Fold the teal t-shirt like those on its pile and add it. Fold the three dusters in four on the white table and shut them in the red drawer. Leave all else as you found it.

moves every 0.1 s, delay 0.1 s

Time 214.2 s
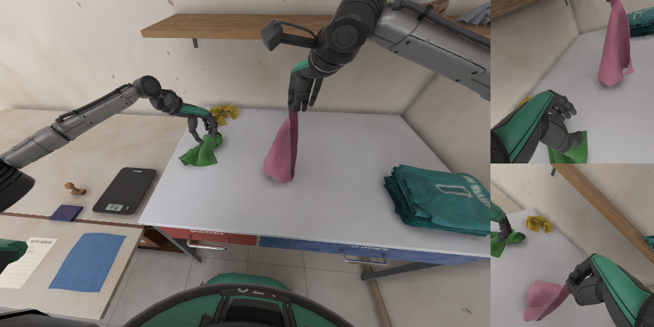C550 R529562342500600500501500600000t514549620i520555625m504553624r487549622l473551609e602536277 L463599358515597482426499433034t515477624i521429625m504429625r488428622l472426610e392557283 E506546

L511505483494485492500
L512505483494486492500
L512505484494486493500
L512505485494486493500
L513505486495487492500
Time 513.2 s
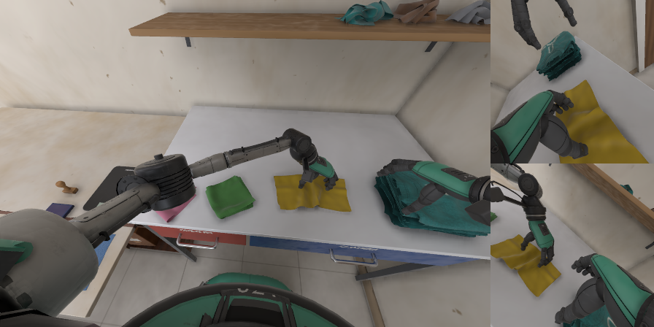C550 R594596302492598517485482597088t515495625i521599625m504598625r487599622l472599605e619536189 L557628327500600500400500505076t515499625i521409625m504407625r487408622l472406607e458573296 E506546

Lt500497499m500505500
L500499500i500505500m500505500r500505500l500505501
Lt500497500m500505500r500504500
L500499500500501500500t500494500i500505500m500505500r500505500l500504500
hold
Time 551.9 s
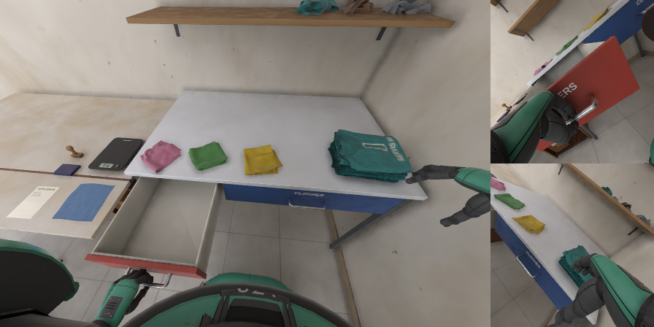C550 R606592293491598515477483596088t515495625i521599625m504598625r487599622l472599605e613538180 L419663258503595532490532406001t516457622i521442625m504442624r487439622l472439609e373557244 E506546

Lt500501500i501498500m500498500r500498500l500498500
L500500500500500500500t500500499i500500499l500499500
L500500500501500500500t500501500i500500499m500499500r500499500l500499500
Lt500508501i500495500m500493500r500495499l500497500
L500499500t500513502i499491501m500490500r500493499l500495500
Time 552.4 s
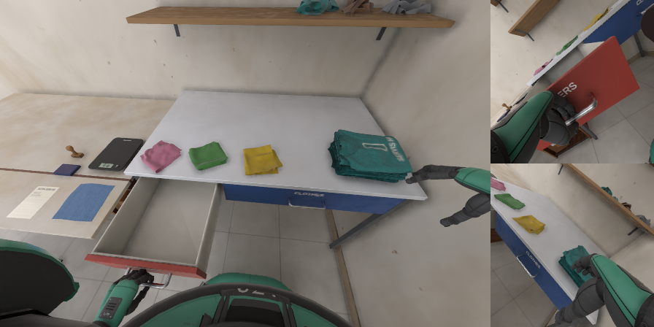C550 R606592293491598515477483596088t515495625i521599625m504598625r487599622l472599605e613538180 L419663258503595532490532406005t516459622i523439625m505439625r487436622l473436609e373558244 E506546

L500495499501500499500m500489500r500496500l500495500
L500489497503500499500t499509501i499496500m499488500r500498500l500494499
L499481494504500500500t499506501m499488501r500499500l500496500
L499475492503500500500m499491501
L497470492503499500500t500503500m500499500r500499500
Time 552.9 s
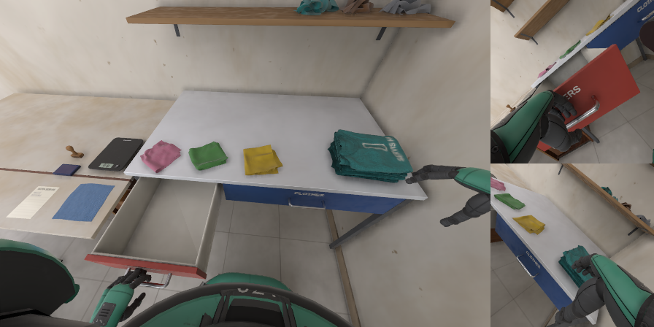C550 R606592293491598515477483596088t515495625i521599625m504598625r487599622l472599605e613538180 L419658256504593536490536407031t515474624i521431625m504424625r487431622l473428609e373556243 E506546

L493468494504497500500t500502500m500505500
L488467496504497499500t500502500i500499500m500507500r500499500l500499500
L485468499504497499500
L484470506503496500500
L486473515502494500500
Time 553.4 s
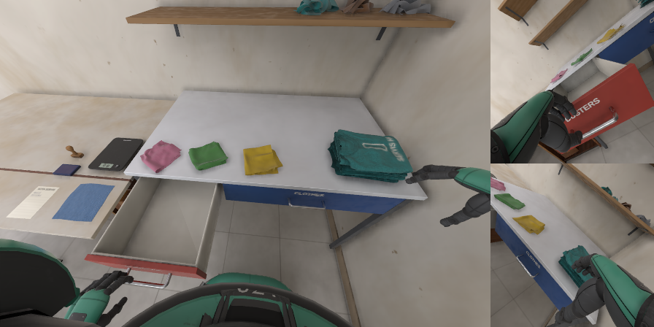C550 R606592293491598515477483596088t515495625i521599625m504598625r487599622l472599605e613538180 L414642254503591541494541409032t515476624i521430625m504429625r487429622l473427609e370543239 E506546

L489477527501494500500
L492482537500494499500
L494488544499494500500
L497493545497495500500
L499495545495497500500
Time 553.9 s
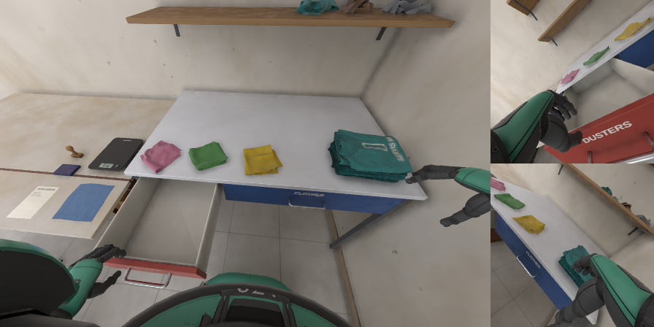C550 R606592293491598515477483596088t515495625i521599625m504598625r487599622l472599605e613538180 L409633270498591541504541409032t515477624i521430625m504430625r487429622l473427609e370528236 E506546

L501496546494497499500
L501497548495497499500
L502497548495497499500
L501497548493498500500
L501495549491500500500
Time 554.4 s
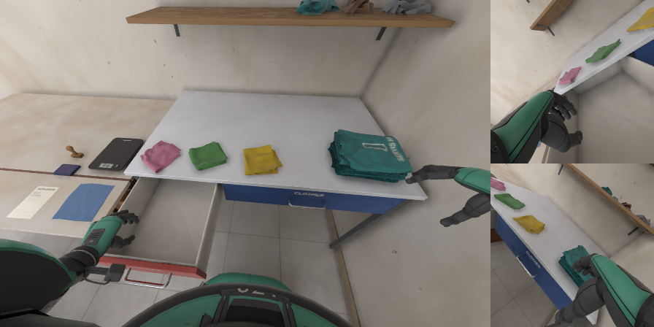C550 R606592293491598515477483596088t515495625i521599625m504598625r487599622l472599605e613538180 L409632293497595532509532406032t515477624i521430625m504430625r487429622l473427609e371524235 E506546

L501493550490502500500
L501491550490503499500
L501490548489503499500
L500489545489503499500
L498488541491506500500
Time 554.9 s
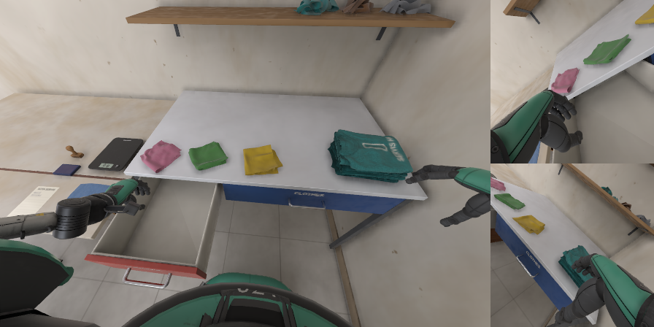C550 R606592293491598515477483596088t515495625i521599625m504598625r487599622l472599605e613538180 L410629317499599514506514401032t515477624i521430625m504430625r487429622l473427609e370527238 E506546

L494486538493510500500
L490485536495514500500
L487483534496515500500
L485484531496515500500
L484486528496515501500
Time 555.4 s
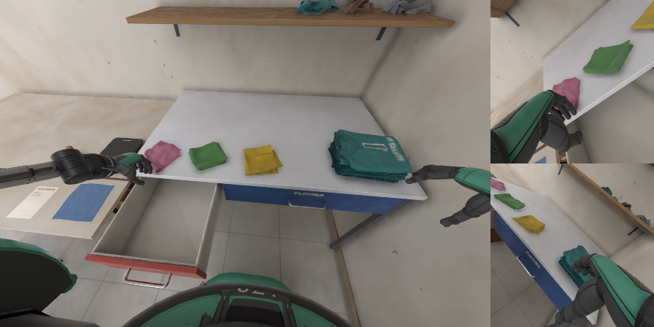C550 R606592293491598515477483596088t515495625i521599625m504598625r487599622l472599605e613538180 L406621336500600503486503401032t515477624i521430625m504430625r487429622l473427609e371531244 E506546

L484490524498516500500
L486494520500516499500
L486496517502516499500t500501500m500499500
L486498515502516500500
L485498514502516500500r500499500
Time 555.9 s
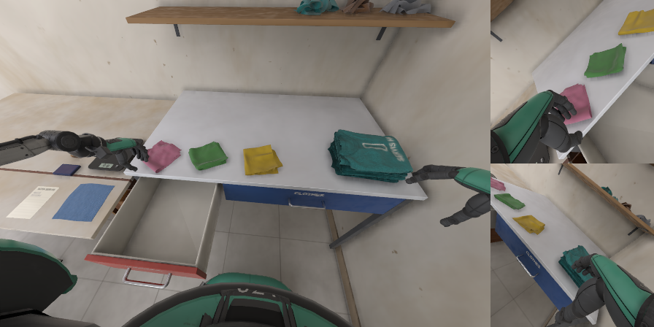C550 R606592293491598515477483596088t515495625i521599625m504598625r487599622l472599605e613538180 L398617347501600501461501408033t515477624i521430625m504429625r487429622l473427609e371539248 E506546

L486498512502516499500
L486499510502516499500i500499500l500499500
L486499508503516499500
L489500505502513499500
L494499502501507500500
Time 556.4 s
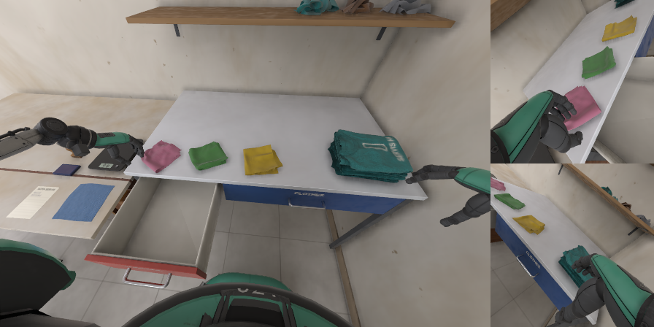C550 R606592293491598515477483596088t515495625i521599625m504598625r487599622l472599605e613538180 L391617352503600504438505422034t515477624i521429625m504429625r487428622l473426609e373548253 E506546

hold
hold
L500500500
L500501501
L504507506
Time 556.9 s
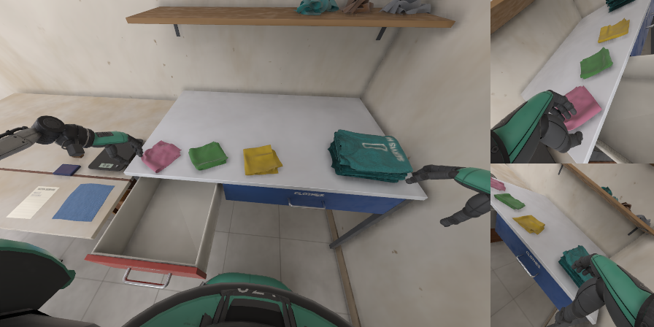C550 R606592293491598515477483596088t515495625i521599625m504598625r487599622l472599605e613538180 L390617352503600504435505424034t515477624i521429625m504429625r487428622l473426609e374550254 E506546

L508513511500498500500
L510518514
L509517513500497500500
L507517509
L505516506500497500500
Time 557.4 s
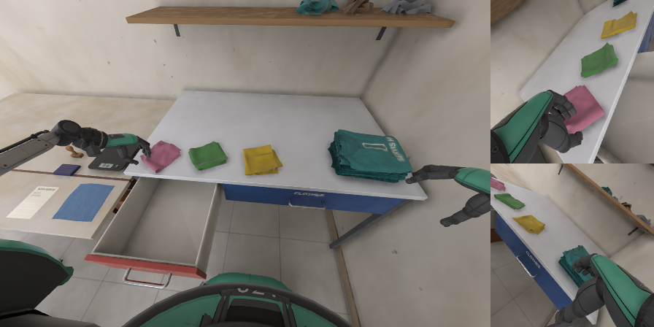C550 R606592293491598515477483596088t515495625i521599625m504598625r487599622l472599605e613538180 L394624358504600504437505422034t515477624i521429625m504429625r487428622l473426609e377556258 E506546

L502515504
L502514502e503504504
L501514501
L501512501
L501510501
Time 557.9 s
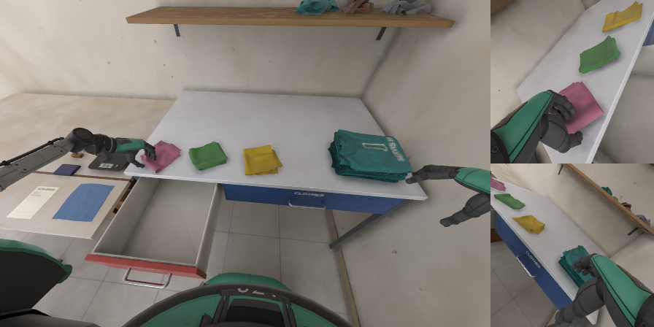C550 R606592293491598515477483596088t515495625i521599625m504598625r487599622l472599605e613538180 L395631359504600504439505421034t515477624i521429625m504429625r487428622l473426609e379560261 E506546

L500507500
L500506500
hold
L500506500
hold
